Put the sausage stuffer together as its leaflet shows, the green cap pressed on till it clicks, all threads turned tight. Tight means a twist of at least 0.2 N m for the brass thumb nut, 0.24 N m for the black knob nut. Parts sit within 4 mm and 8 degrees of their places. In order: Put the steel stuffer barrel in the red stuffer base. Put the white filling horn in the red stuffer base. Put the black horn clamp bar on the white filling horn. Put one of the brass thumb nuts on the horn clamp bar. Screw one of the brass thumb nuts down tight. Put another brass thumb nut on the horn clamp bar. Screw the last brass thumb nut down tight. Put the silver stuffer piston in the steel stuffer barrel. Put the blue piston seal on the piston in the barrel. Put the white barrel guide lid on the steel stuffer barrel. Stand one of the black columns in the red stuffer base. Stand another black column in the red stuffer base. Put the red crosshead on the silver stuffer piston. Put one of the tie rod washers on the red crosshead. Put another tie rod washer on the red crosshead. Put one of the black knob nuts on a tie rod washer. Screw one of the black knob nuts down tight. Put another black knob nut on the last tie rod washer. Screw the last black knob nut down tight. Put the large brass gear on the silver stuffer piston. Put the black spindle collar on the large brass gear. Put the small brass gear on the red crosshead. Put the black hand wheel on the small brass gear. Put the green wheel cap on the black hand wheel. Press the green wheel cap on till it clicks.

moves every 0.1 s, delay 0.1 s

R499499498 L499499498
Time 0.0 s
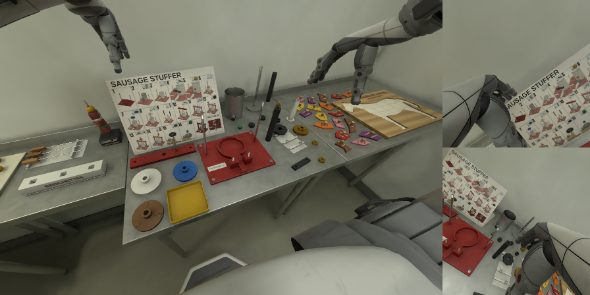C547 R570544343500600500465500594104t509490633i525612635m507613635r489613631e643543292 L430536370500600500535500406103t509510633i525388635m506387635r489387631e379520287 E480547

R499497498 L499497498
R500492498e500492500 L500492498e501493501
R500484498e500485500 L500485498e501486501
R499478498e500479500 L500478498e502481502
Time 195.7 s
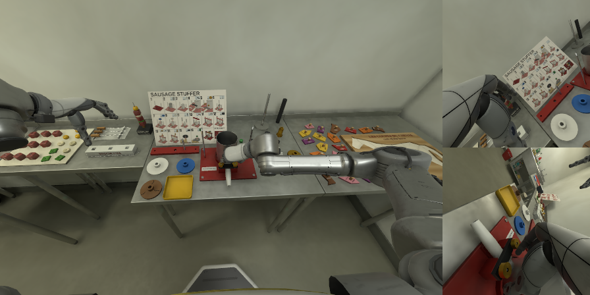C546 R512640363497588547400499496031t513517635i514583636m507547580r489543571e619582311 L399580351504598517480517404103t509510633i525388635m506387635r489387631e349526240 E497546

R499490497t501507499i502495499
R498489497t501507499
R495492497t500503500
R492496497t500500501i499499500
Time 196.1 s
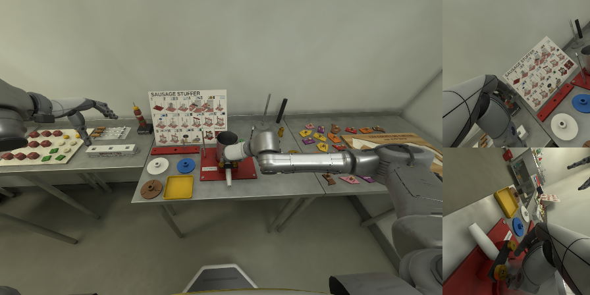C546 R511636362498588547400500495021t514526634i517577635m507547580r489543571e619580312 L399580351504598517480517404103t509510633i525388635m506387635r489387631e349526241 E497546

R491498497i499500501
R491499497t500499500
R491499496
R491499496
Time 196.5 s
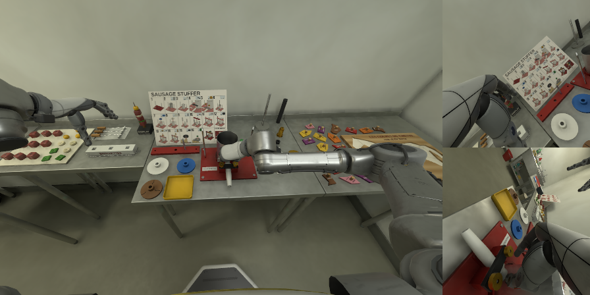C546 R507636361498588547400500495022t514525634i516578636m507547580r489543571e616582314 L399580351504598517480517404103t509510633i525388635m506387635r489387631e349526240 E497546

R490499496
R490499496
R491500496
R492500496
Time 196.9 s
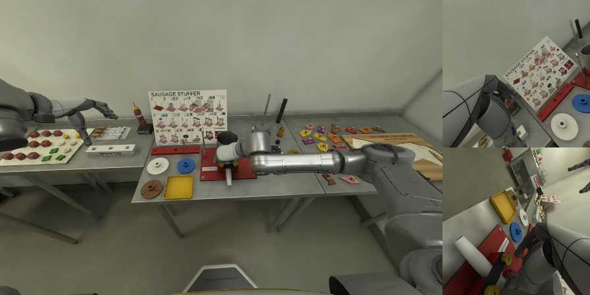C546 R503636360498588547400500495022t514524634i516578636m507547580r489543571e612584315 L399580351504598517480517404103t509510633i525388635m506387635r489387631e349526240 E497546

hold
R499499499
hold
R501499499
hold
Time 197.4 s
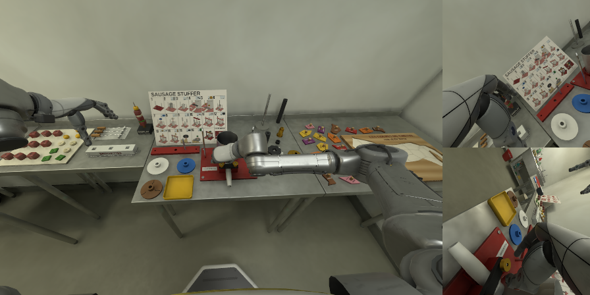C546 R501636360498588547400500495022t514524634i516578636m507547580r489543571e611585316 L399580351504598517480517404103t509510633i525388635m506387635r489387631e349526240 E497546

R501503499
R501506499
R501508499
R501507498
R501506498
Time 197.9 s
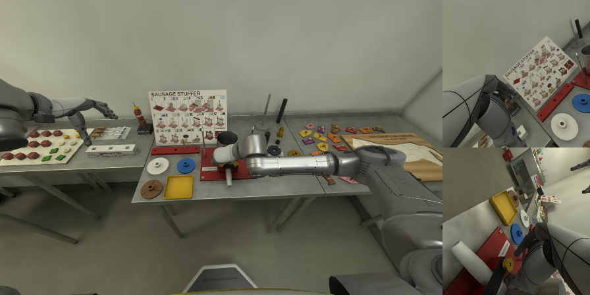C546 R501639360498588547400500495022t514524634i516578636m507547580r489543571e611587315 L399580351504598517480517404103t509510633i525388635m506387635r489387631e349526240 E497546

R501505497
R502503493
R502500489
R502499492
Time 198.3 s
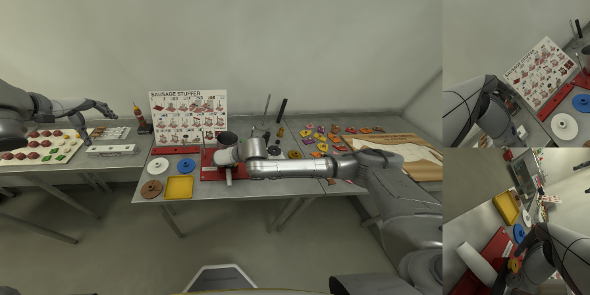C546 R501640357498588547400500495022t514524634i516578636m507547580r489543571e612589313 L399580351504598517480517404103t509510633i525388635m506387635r489387631e349526240 E497546

hold
R501500499
hold
Rt500502500i500496500
hold
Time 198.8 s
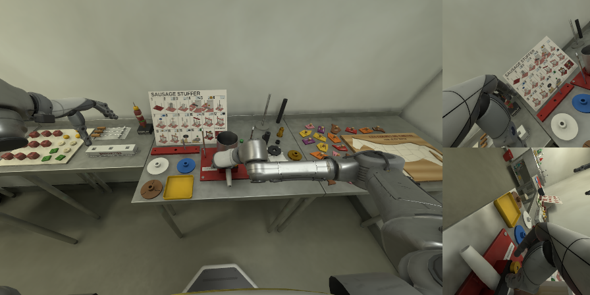C546 R501641357498588547400500495022t514524634i516578636m507547580r489543571e612589313 L399580351504598517480517404103t509510633i525388635m506387635r489387631e349526240 E497546

R502499499t501511498i501488497m500500498r500500499
R507499500t500501500i500498499m499500500r500500501
R511499500t500503499i500496499r500500501
R512499500t499497501i499504501m500500501
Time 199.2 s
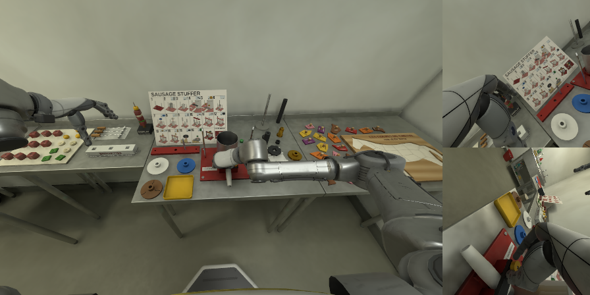C546 R503641357498588547400500495013t515530634i517571635m507547580r489543571e614588312 L399580351504598517480517404103t509510633i525388635m506387635r489387631e349526240 E497546

R511500500
R509500502
R507500503
R506500505500500499500i500492499
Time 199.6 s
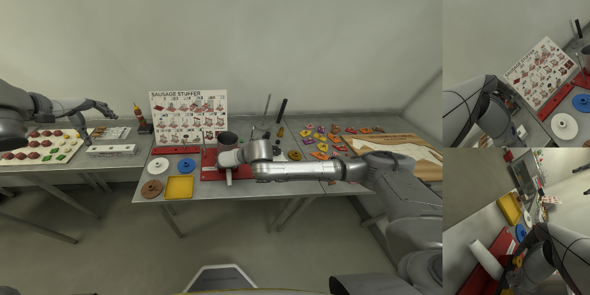C546 R506640357497588547400499495020t515528634i516581636m507547580r489544572e616587312 L399580351504598517480518404103t509510633i525388635m506387635r489387631e349526241 E497546

R505500506i500489499
R504501507i500487499
R504501508i500485498
R505501508i500484498
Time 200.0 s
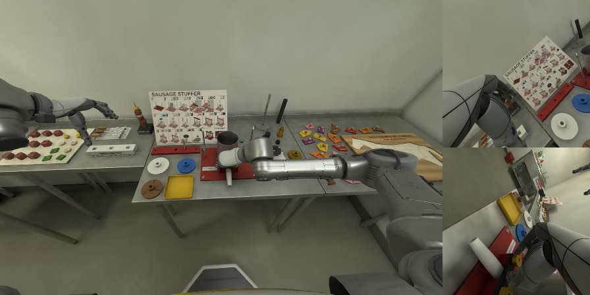C546 R506640358497589546400500493020t515528634i517581637m507547580r489544572e616585313 L399580352504598517480518404103t509510633i525388635m506387635r489387631e349526242 E497546

R505501509i499483497
Ri499482497
Ri499481496
Ri499480496
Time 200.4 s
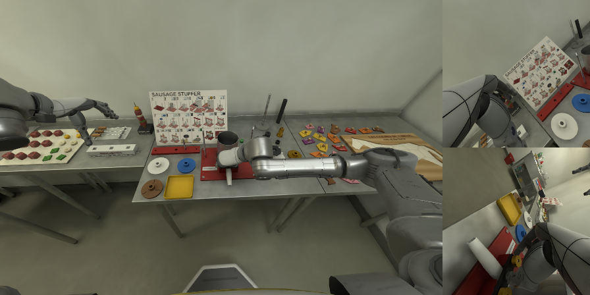C546 R506640358496589546400500492019t515528634i517579636m507547580r489544572e616585314 L400580352504598517480518404103t509510633i525388635m506387635r489387631e349527242 E497546

Ri500479496
Ri500479495
R508501509i500478495
R509501510i500477495
R510501511i501477494
R511501512i501476494
Ri502474493
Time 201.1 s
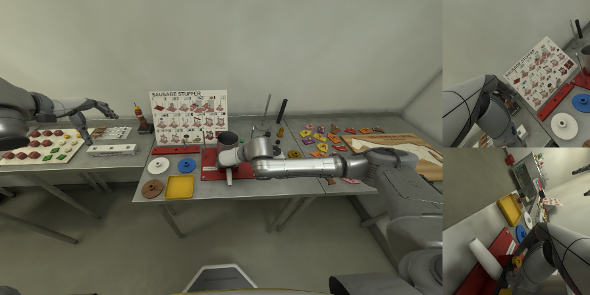C546 R506640358496589546400499492019t515528634i516579636m507547580r489544572e617585314 L400580352504598517480518404103t509510633i525388635m506387635r489387631e349527243 E497546

Ri502473493
Ri502472492
Ri502471492
R510501512501504499500
R510501513i503470491
R511500515i504469491
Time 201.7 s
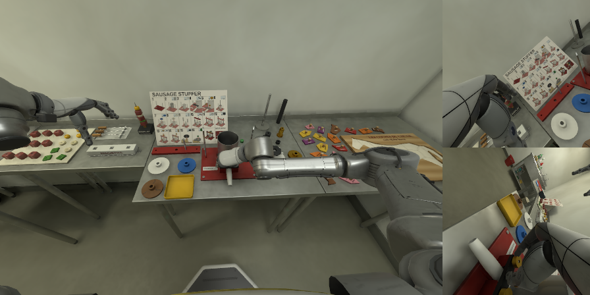C546 R506640358495589545400499492019t515528634i515578636m507547580r489544572e617584314 L400580352504598517480518404103t509510633i525388635m506387635r489387631e349527243 E497546

Ri504469490
R512501516i504468490
Ri504467490
hold
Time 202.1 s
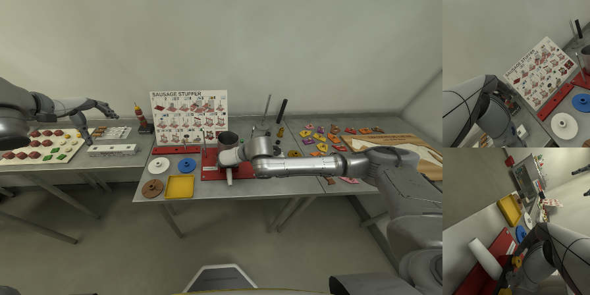C546 R506640359495589545400499491018t515528634i517578636m507547580r489544572e617584315 L400580352504598517480518404103t509510633i525388635m506387635r489387631e350527243 E497546

Ri504467489
hold
R512501515
R512501516
R512501518
R512501519
hold
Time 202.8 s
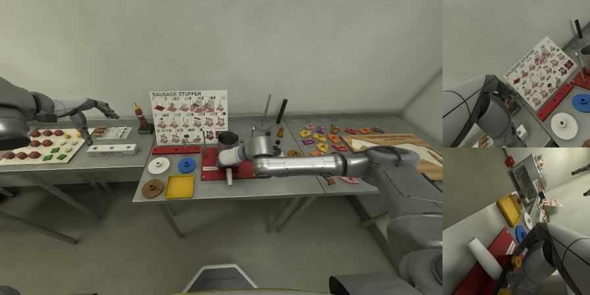C546 R506640359495589545400499491018t515528634i517577636m507547580r489544572e617583315 L400580352504598517480518404103t509510633i525388635m506387635r489387631e350527243 E497546

Ri503467489
hold
R513501519
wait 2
R512501520
R512501521
R513501522
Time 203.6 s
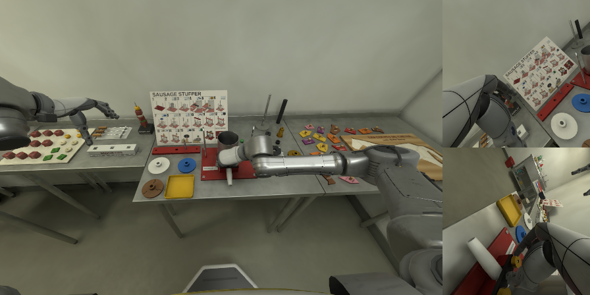C546 R506640360495589545400499490018t515528634i517577636m507547580r489544572e617583316 L400580352504598517480518404103t509510633i525388635m506387635r489387631e350527244 E497546

R513501523
hold
hold
R512502521t500498500i502469490
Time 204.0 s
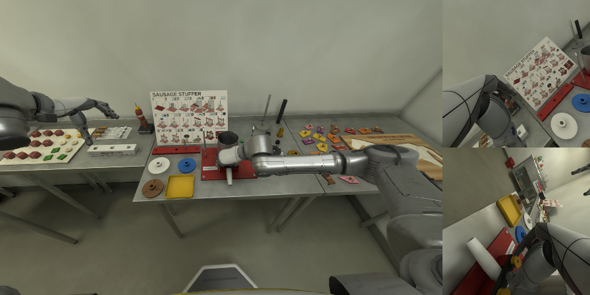C546 R506640360494589544401499490018t515528634i518577636m507547580r489544572e617583316 L400580352504598517480518404103t509510633i525388635m506387635r489387631e350527244 E497546

R507501515t500496500i501471490
R501501508
R497501503
R496500499i502476492
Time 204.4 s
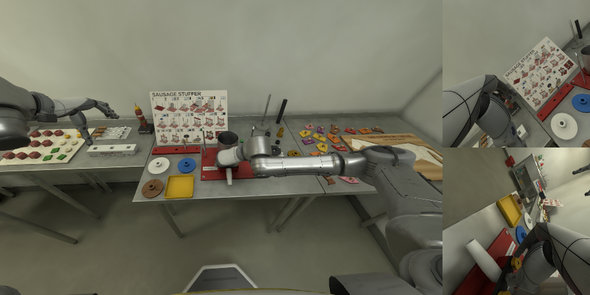C546 R504641358496589545400500492018t514524634i516570634m507547580r489544572e614586315 L400580352504598517480518404103t509510633i525388635m506387635r489387631e349527243 E497546

R498499497i501481494
R500498496i500486495
Ri499490496
Ri498493497
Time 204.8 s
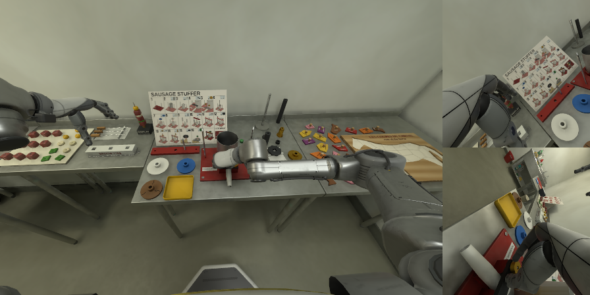C546 R501641356497589546400500494015t514524634i517563632m507547580r489544572e612588313 L400580351504598517480517404103t509510633i525388635m506387635r489387631e349526240 E497546

Ri497496498
Ri496499499
Ri495501500
Ri494503500
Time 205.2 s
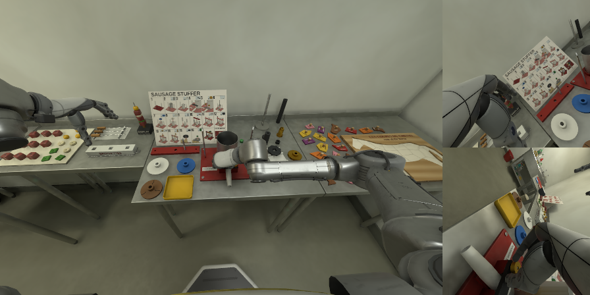C546 R502641356498589546400500495016t514524634i517565633m507547580r489544572e612588313 L399580351504598517480517404103t509510633i525388635m506387635r489387631e349526241 E497546

Ri494505501
Ri496509501
Ri499509502
Ri500507501
R501497499
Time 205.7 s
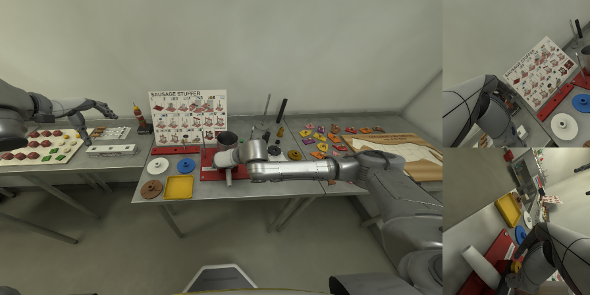C546 R502641356498589546400500495021t514524634i516575635m507547580r489544572e612589313 L399580351504598517480517404103t509510633i525388635m506387635r489387631e349526240 E497546

R501488499e501489505
R501481499i500501500
R500485499
hold
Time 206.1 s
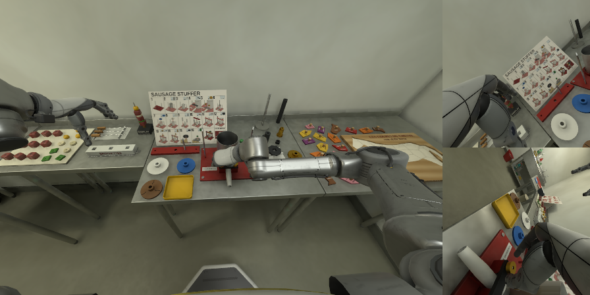C546 R502636356498588547400500495022t514524634i516577635m507547580r489544572e612584315 L399580351504598517480517404103t509510633i525388635m506387635r489387631e349526240 E497546

R501498499
hold
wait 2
Rt500499500i500503500m500500501
Rt498491502i501511502m499501514
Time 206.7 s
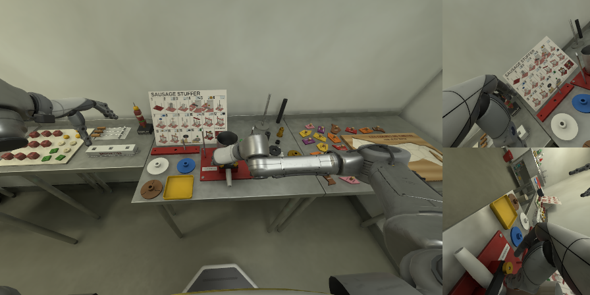C546 R502635356498589546400500495024t514523634i516579636m507547581r489544572e612584315 L399580351504598517480517404103t509510633i525388635m506387635r489387631e349526240 E497546

Rt496479501i504522502m498513536
Rt496474499i506525500m498543549
Rt496476497i506519498m500562538
Ri506513497m502544516
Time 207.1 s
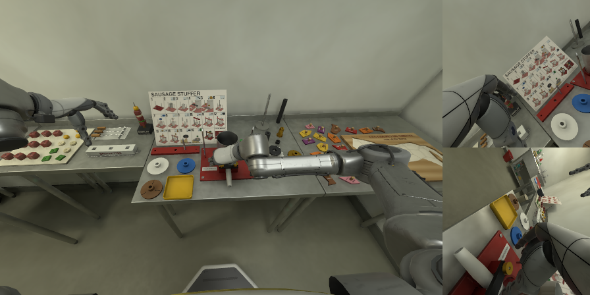C546 R502635356498589546400500495083t510497634i522605636m505587633r489544572e612584315 L399580351504598517480517404103t509510633i525388635m506387635r489387631e349526240 E497546

Rm502525502
Rm501509499
Ri500501500
Rt500503501i500498501m500499500
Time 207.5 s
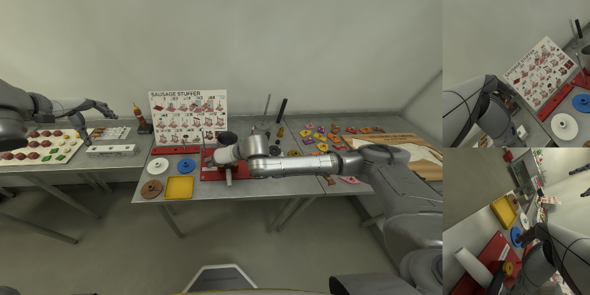C546 R501635356498589546400500495104t509490633i526613635m507612635r489544572e612584315 L399580351504598517480517404103t509510633i525388635m506387635r489387631e349526240 E497546

R502491500t501506501i500492501m500494500
R503479502500501501500t501509500i500489500m500491500
R508467509499504502500t502510500i500489500m500490500
R514460518498507502500t502510500i500491500m500490501
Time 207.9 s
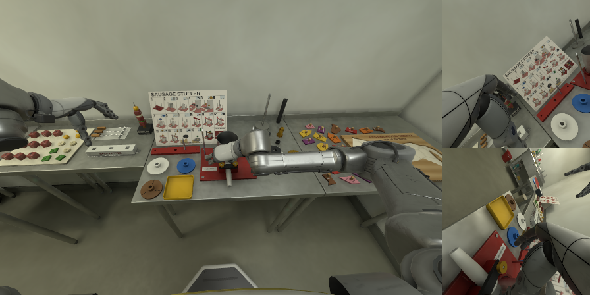C546 R504625359498589546400498499083t511501634i526599635m507601635r489544572e614579316 L399580351504598517480517404103t509510633i525388635m506387635r489387631e349526240 E497546

R518456524498509503500t502510500i500490500m500489500
R519455525498509503500t502510500i500489500m500489500
R519455525498509503500t502510500i500489500m500489500
R519456526497510504500t502510500i500490500m500490500
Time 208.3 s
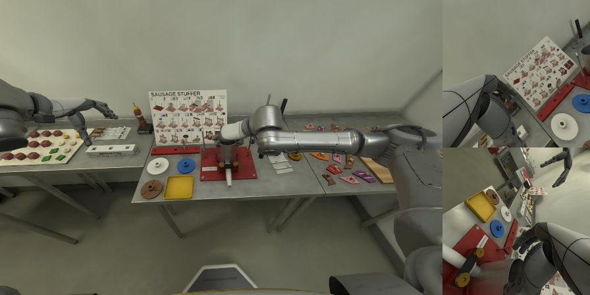C546 R511607370500590543401494512056t513514634i526586636m507587635r489544572e618565317 L399580351504598517480517404103t509510633i525388635m506387635r489387631e349526240 E497546

R522463530497511504500t501508500i500495500m500495500
R526471534497513505500t500503500i500497500m500495500
R529481539497515505500t500502500
R531488542496516505500t500504499i500496499m500497499r500500499
